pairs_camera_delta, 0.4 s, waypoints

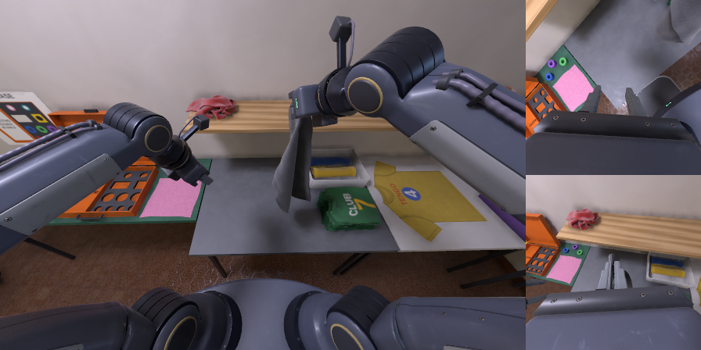R 85 -154 407, -25 -20 95, 95 -22 20, 4. L -167 -2 484, 10 30 95, 70 66 -29, 45. Base. Head 0 48. Camera 774, 0 -67 -74

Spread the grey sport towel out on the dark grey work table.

R: position x=+0 y=+0 z=+0 rotation rx=-0.6 ry=+0.3 rz=+0.4 grip=-4 | L: position x=+0 y=+0 z=+0 | base forward=-1 left=+0 turn_left=+0.0 | head pan=+0.1 tilt=+0.0
